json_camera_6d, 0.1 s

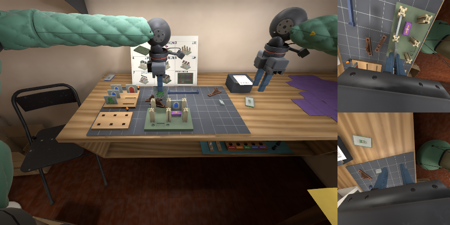R 360 -107 557, 1 76 65, 1 65 -76, 34. L -36 -106 600, 1 76 65, 0 65 -76, 5. Camera 463, 0 -76 -65
{"right": {"position": [0.360, -0.107, 0.557], "rotation": [1.000, -0.012, 0.002, 0.009, 0.652, -0.758], "gripper": 0.034}, "left": {"position": [-0.036, -0.106, 0.600], "rotation": [1.000, -0.008, 0.000, 0.005, 0.648, -0.761], "gripper": 0.005}}

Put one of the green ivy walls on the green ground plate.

{"right": {"position": [0.360, -0.107, 0.557], "rotation": [1.000, -0.013, 0.001, 0.009, 0.652, -0.758], "gripper": 0.034}, "left": {"position": [-0.036, -0.100, 0.605], "rotation": [1.000, -0.009, -0.001, 0.005, 0.648, -0.762], "gripper": 0.000}}
